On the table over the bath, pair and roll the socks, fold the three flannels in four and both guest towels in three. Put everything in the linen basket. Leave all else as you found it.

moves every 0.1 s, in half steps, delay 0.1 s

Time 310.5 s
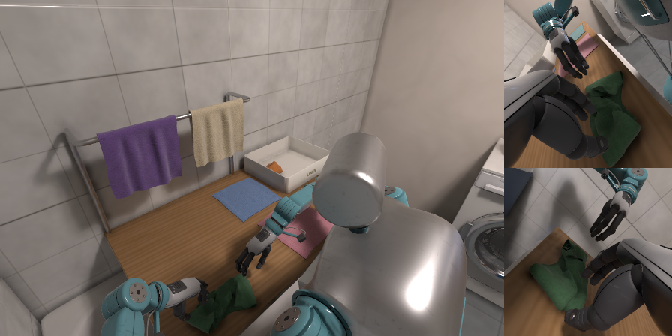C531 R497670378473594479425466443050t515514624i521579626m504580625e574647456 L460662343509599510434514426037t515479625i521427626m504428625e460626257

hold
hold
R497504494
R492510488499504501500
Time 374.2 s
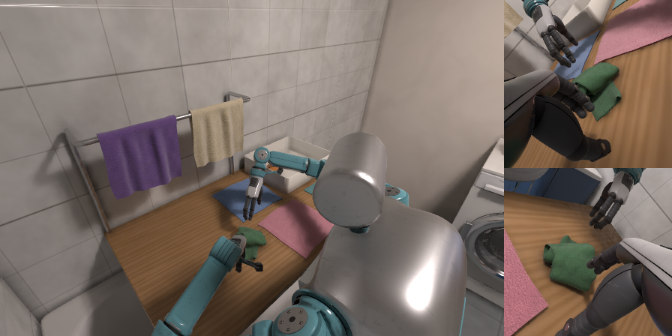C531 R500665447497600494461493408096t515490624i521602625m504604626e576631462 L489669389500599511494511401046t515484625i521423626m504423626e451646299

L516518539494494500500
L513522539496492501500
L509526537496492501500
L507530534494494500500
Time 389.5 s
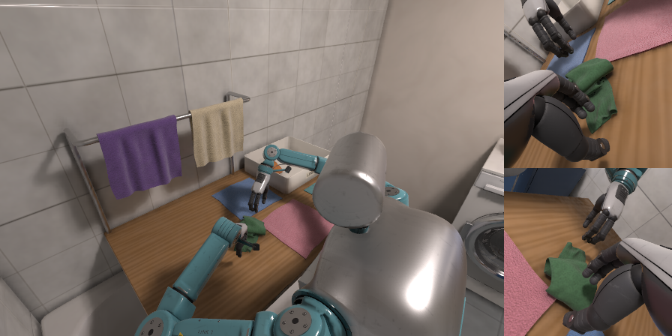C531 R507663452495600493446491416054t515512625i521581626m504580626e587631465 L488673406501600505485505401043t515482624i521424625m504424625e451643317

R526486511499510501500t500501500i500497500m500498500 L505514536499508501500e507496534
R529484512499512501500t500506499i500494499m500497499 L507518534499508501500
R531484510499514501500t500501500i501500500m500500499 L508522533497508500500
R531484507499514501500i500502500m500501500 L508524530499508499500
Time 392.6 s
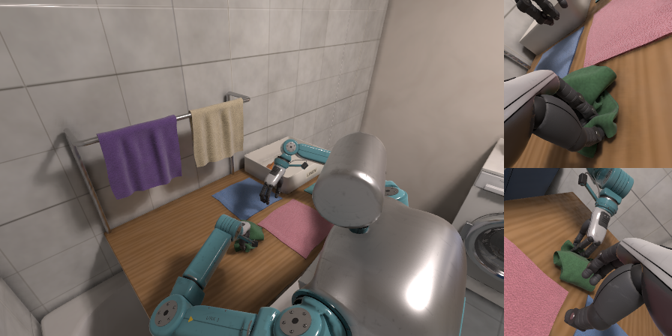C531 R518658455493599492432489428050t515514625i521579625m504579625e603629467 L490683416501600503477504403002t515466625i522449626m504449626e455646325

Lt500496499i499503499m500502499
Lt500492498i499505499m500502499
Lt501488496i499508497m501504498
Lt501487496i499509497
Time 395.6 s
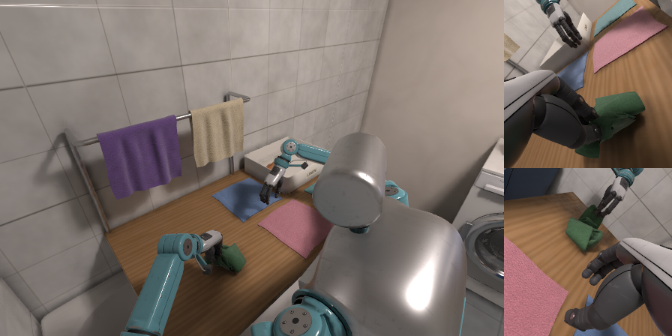C531 R518658455493599492432489428050t515514625i521579625m504579625e603629467 L468659385507599515457517411000t515465625i522450625m504452625e448633288

L496452496500502500500
L496452496
L496452496500502500500
L496454496500504500500
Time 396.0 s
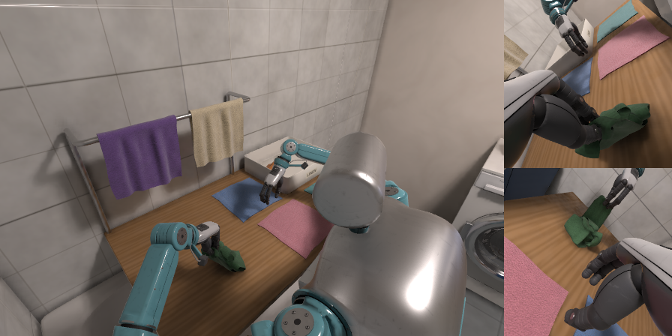C531 R518658455493599492432489428050t515514625i521579625m504579625e603629467 L467649384507599515456517412000t515465625i522450625m504452625e447629289

L497454497
L497460500e495478507
L500468500
L500476500
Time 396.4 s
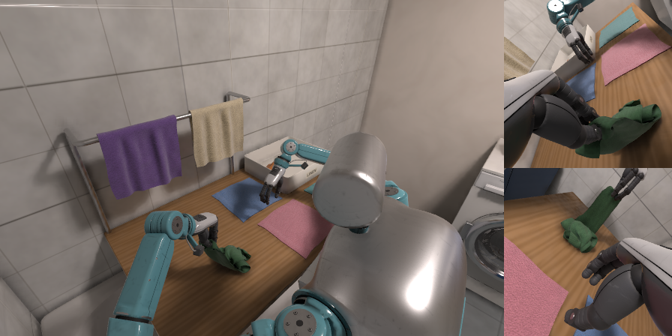C531 R518658455493599492432489428050t515514625i521579625m504579625e603629467 L467640384508599515455517412000t515465625i522450625m504452625e446625291

L500486500500502500500
hold
hold
L500500500
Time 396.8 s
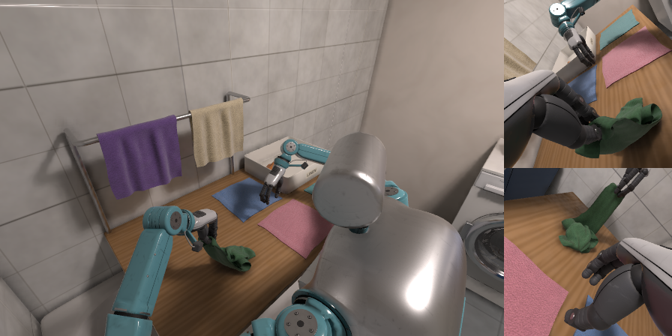C531 R518658455493599492432489428050t515514625i521579625m504579625e603629467 L467639384508599515454517413000t515465625i522450625m504452625e446624292

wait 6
R496502490499502501500t500502500i500498500m500498500
R491502478497504503500t500504500m500499500
R486504464497504503500t500508499i500495499m500498499e503500500
R483506457497506505500t500501500i500499500m500499500
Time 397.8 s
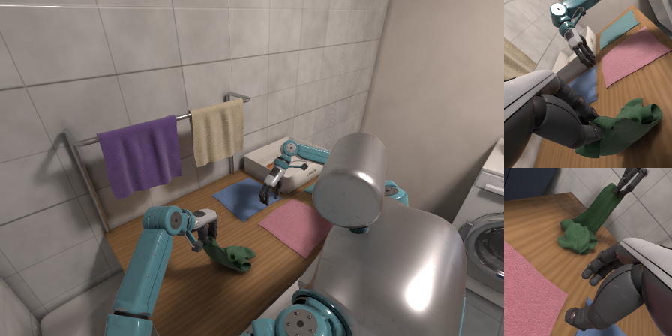C531 R517658452492599491431488429046t515517625i521577625m504578625e604629467 L467639384508599515454517413000t515465625i522450625m504452625e446624292

R479508452495506507500t500498500
R479510449494506505500
R476510449496506504500
R476510449496508504500
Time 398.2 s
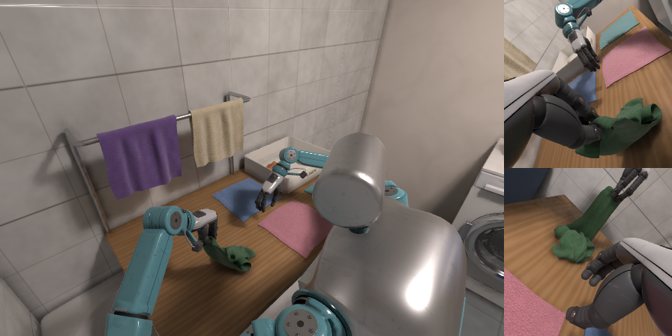C531 R512660442488599489428483433045t515517624i521577625m504577625e603631466 L467639384508599515454517413000t515465625i522450625m504452625e446624292

R477512451494508505500
R477514451495506507500
R476514452495506507500
R476514452494508505500e486508496
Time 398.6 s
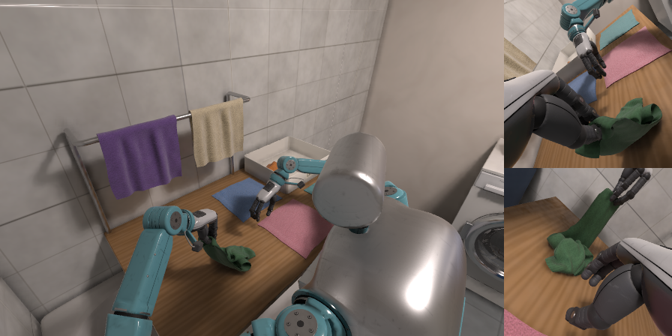C531 R507662431483598486425478437045t515517624i521577625m504577625e600634466 L467639384508599515454517413000t515465625i522450625m504452625e446624292

R474514450494508505500e483508496
R474516450497506505500e479510497
R476518452497506505500
R474516453497508505500
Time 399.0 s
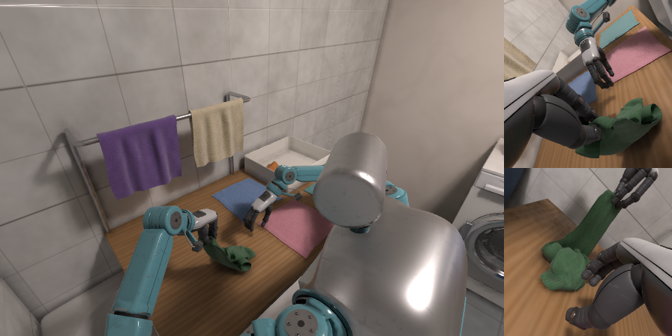C531 R501666420479596484423474442045t515517624i521577625m504577625e595636465 L467639383508599515454517413000t515465625i522450625m504452625e446624292

R474518453497508505500
R476522455497506505500
R477530459497506505500
R476536465497506505500
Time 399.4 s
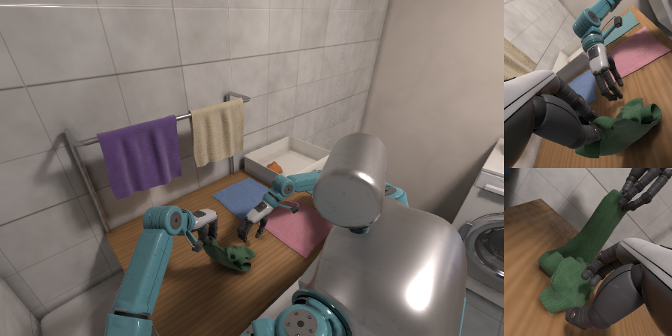C531 R495670410475595483421469447045t515517624i521577625m504577625e590641463 L467639383508599515454517413000t515465625i522450625m504452625e446624292

R480538478496504504500
R485538489497502503500
R490532495
R495524497500500503500
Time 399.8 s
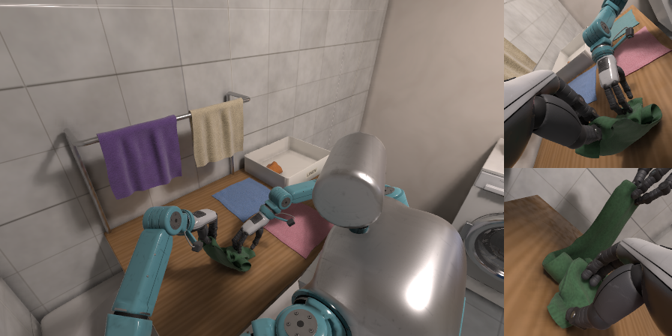C531 R492678406472594481421466449045t515517624i521577625m504577625e587647460 L467639384508599515454517413000t515465625i522450625m504452625e446624292

hold
R500504500
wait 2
Rt500499500
hold
Rt500505500i500495500m500495500
R500502500500500497500
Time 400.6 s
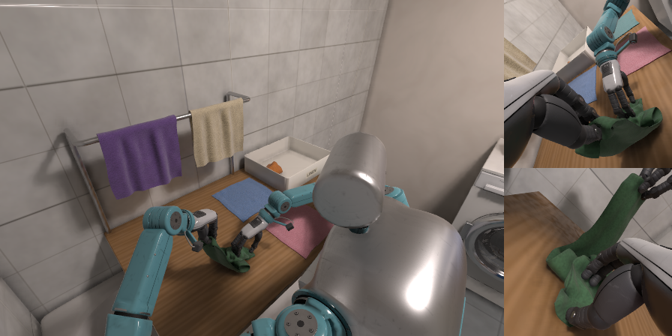C531 R491680406471594482421466449045t515517624i521577625m504577625e587647460 L467639383508599515454517413000t515465625i522450625m504452625e446624292

R500504500502500496500i500495500m500495500
Rt500504500i500495500m500495500
R500502500503500497500t500504500i500495500m500495500
Rt500504500i500495500m500495500
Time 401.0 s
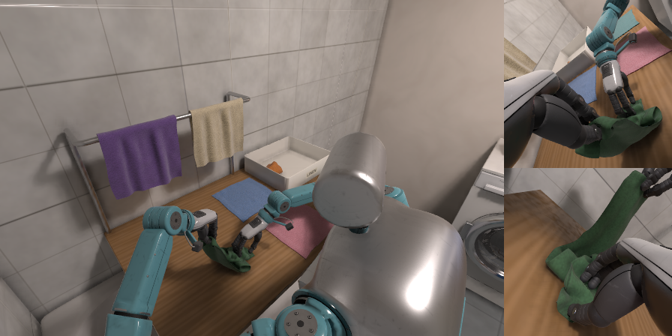C531 R491681406473595483420468449032t515523624i521570625m504570625e587647460 L467639383508599515454517413000t515465625i522450625m504452625e446624292

R500502500501500499500t500504500i500495500m500495500
R501502501502500496500t500504500i500495500m500495500
R501502501t500504500i500495500m500495500
R500504500503500497500t500504500i500495500m500495500
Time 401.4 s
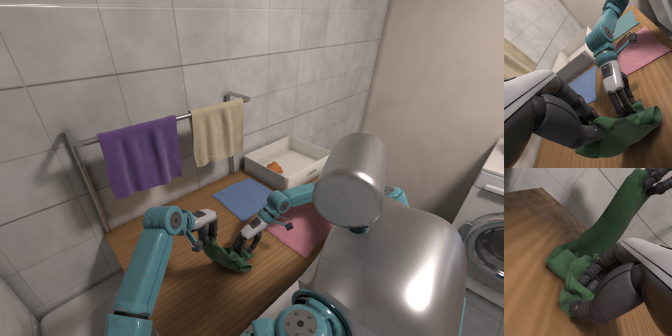C531 R491681406475596484420470448021t515528624i521564626m504564625e586647460 L467639384508599515454517413000t515465625i522450625m504452625e446624292

R500504500503500497500t500504500i500494500m500495500
R501502501t500504500i500494500m500495500
R501504501502500496500t500505500i500494500m500495500
Rt500505500i500494500m500494500
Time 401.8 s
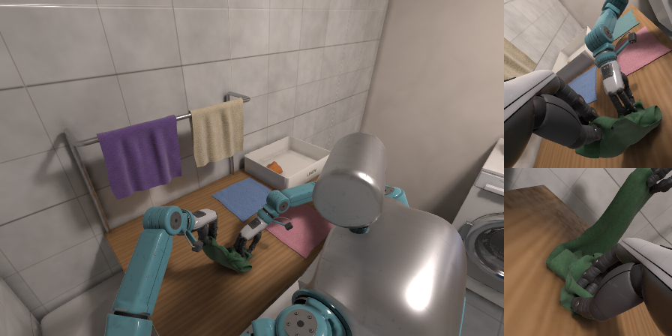C531 R492682406477596485419472448010t515532624i521557626m504558626e585646460 L467639383508599515454517413000t515465625i522450625m504452625e446624292

R500504500502500496500t500505500i500493500m500494500
Rt500505500i500493499m500494500
R501504501501500499500t500506500i500493498m500493499
R501504501501500499500
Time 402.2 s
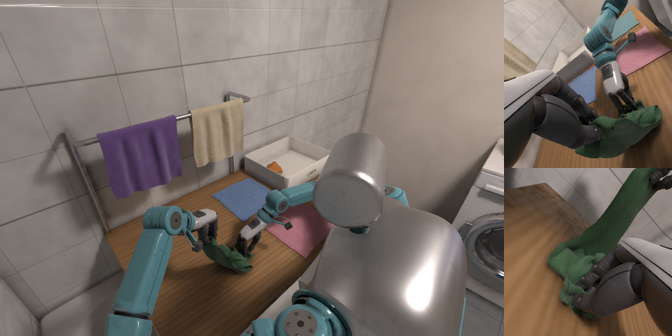C531 R492682406479597486419475448002t515535625i522552626m504553627e584646460 L467639383508599515454517413000t515465625i522450625m504452625e446624292

Rt500508498i499493498m500495498
Rt501513496i498490496m500493496
Rt501514495i498489496
hold
hold
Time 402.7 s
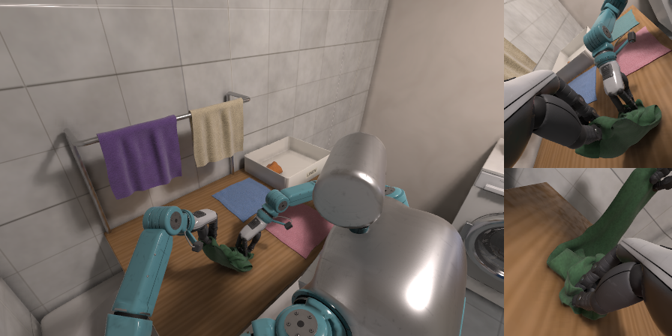C531 R492682406479597487419475447001t515536625i521551626m503552627e584646460 L467639383508599515454517413000t515465625i522450625m504452625e446624292

R500502500m501493497
R501492501
R500478503500498497500 L500498500
R500462503502496496500 L500494500
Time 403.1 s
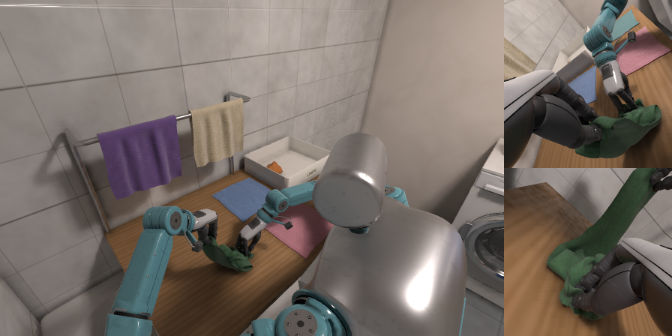C531 R492681407480597487418476447001t515535625i521550626m503552627e584645460 L467639384508599515454517413000t515465625i522450625m504452625e446624292

R503450503503496497500 L499494499
R504444504503494497500 L499492499
R504440507502492496500e490460509 L499490499
R505440509502492496500e492458509 L499488499500502500500
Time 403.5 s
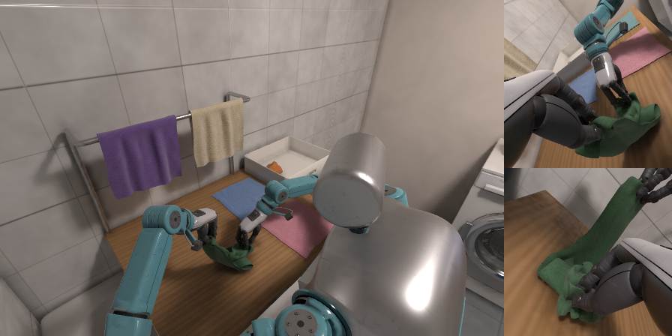C531 R493670408483598488420479444001t515535625i521550626m503551627e581638462 L467637383508599515454517413000t515465625i522450625m504452625e446624292

R508442512503492497500 L497488497500504500500
R509444516501490499500 L497486497
R510444518500490497500 L496484498500502500500
R512444516501492499500 L496482496500504500500
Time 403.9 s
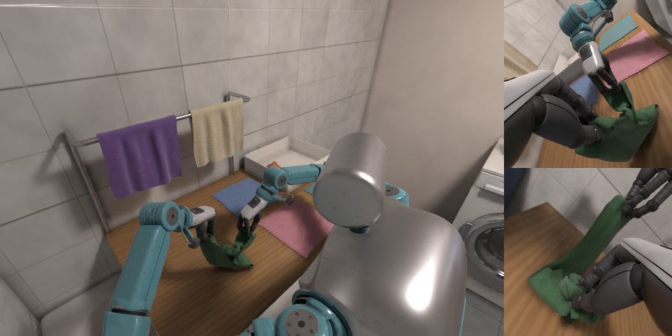C531 R495657410485598488424481438001t515535625i521550626m503551627e581631464 L466634383508599515453517414000t515465625i522450625m504452625e446622292

R511444515501492499500 L496482496
R510444518501492499500 L496480496500504500500
R513446518500492500500 L496480496
R512452516500494500500 L496480496500504500500
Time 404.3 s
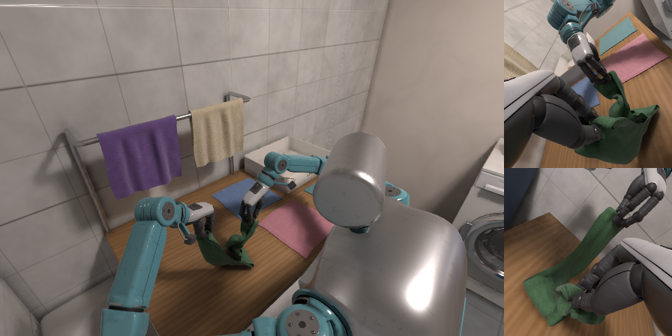C531 R497645414487598488427482434001t515535625i521550626m503551627e581625465 L466630382509599515450517415000t515465625i522450625m504452625e446621293

R511458515500496500500 L496482496
R508468512499496499500 L496486496
R505478509499496499500 L497488497
R503488503 L499494499500502500500
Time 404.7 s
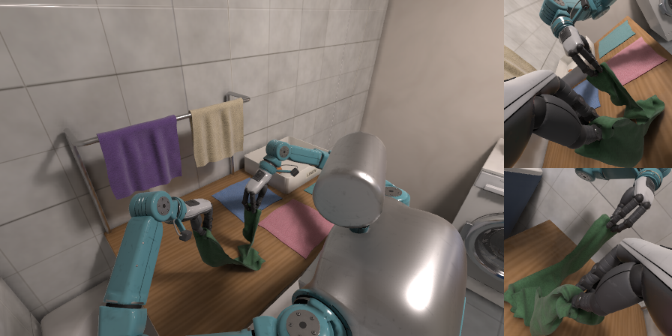C531 R499637417487598487430482431001t515535625i521550626m503551627e582622465 L465627381509598515449517416000t515465625i522450625m504452625e446619294

hold
R500500500
hold
hold
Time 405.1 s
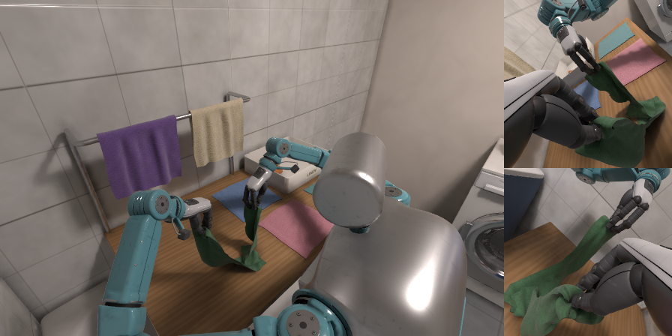C531 R500636417488598487430482431001t515535625i521550626m503551627e581622465 L465626381509598515448517416000t515465625i522450625m504452625e446619294

hold
hold
hold
hold
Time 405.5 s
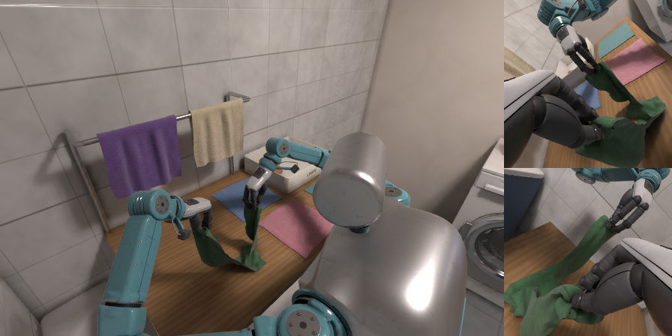C531 R500636417488598487430482431001t515535625i521550626m503551627e581622465 L465626381509598515448517416000t515465625i522450625m504452625e446620294

hold
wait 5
R501490501 L501496501
R503478503499500501500 L501492501
R505466506498498504500 L503488503501500499500
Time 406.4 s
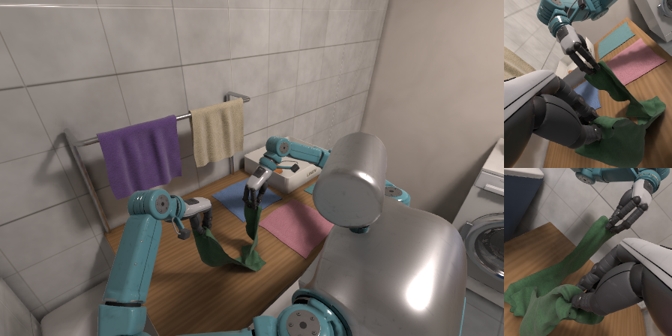C531 R500634417487598487430482431001t515535625i521550626m503551627e581621465 L465625381509599515448517416000t515465625i522450625m504452625e445619295

R507458507498498504500e505480503 L504484504
R509452510496498504500e505476503 L507480507501500499500
R511452512496496504500 L508478509503500497500
R511452515496496504500 L508476509
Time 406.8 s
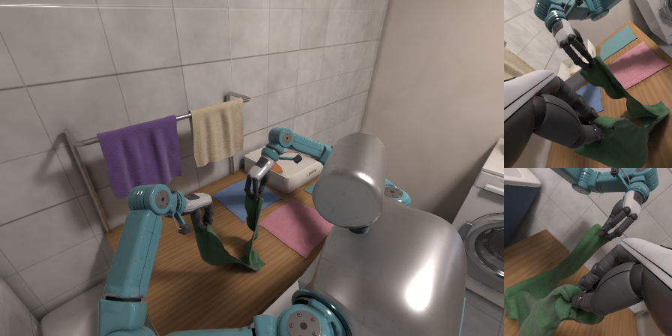C531 R502624419484598484432478430001t515535625i521550626m503551627e582617466 L466622382510598516449519416000t515465625i522450625m504452625e445618297

R511452515496498504500 L509474510504500499500
R515452516496498504500 L511470512504500499500
R516454518496498504500 L512468513504502496500
R516456521496498504500 L513466515504502496500e501482516
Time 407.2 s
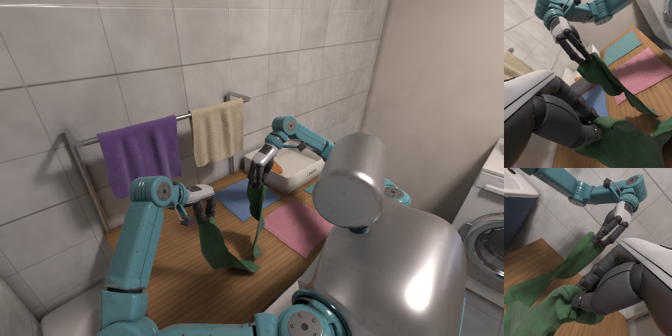C531 R505614423482596481434473430001t515535625i521550626m503551627e584614466 L468615385512597519448522417000t515465625i522450625m504452625e445616300

R516456521497498503500 L513464518506502497500
R517456522497498503500 L516462518506502497500
R517460525496498504500 L516462521506502497500
R520462528496498504500 L519462524504502496500
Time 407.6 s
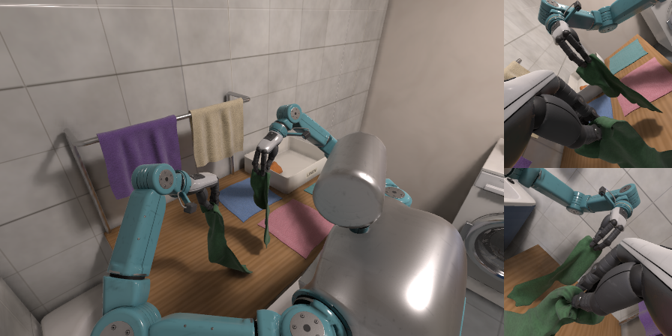C531 R508605427479595478436469429001t515535625i521550626m503551627e585611466 L472607389514596522448527419000t515465625i522450626m504452625e445612305

R522466531496498504500 L521464527504502496500
R525472534494498503500 L525472531506502497500
R525478537497498503500 L528478534506502497500
R525484537497500503500e521494503 L529484538504502496500
